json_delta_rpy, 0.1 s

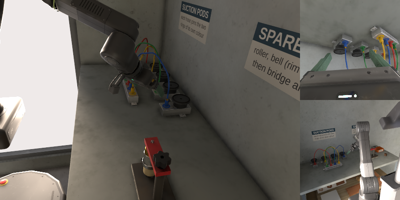R 677 -142 142, 53 40 -75, -60 80 0, 110. Base. Camera 497 -794 483, 24 83 -50, 97 -25 6

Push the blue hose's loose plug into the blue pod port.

{"done": true}
